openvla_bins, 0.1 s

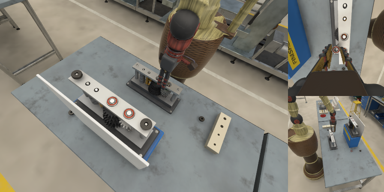R 95 -66 611, -8 51 86, 58 -68 45, 30. Base. Camera 675, 8 -51 -86

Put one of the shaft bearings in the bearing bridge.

134 126 131 128 128 128 0 128 128 128
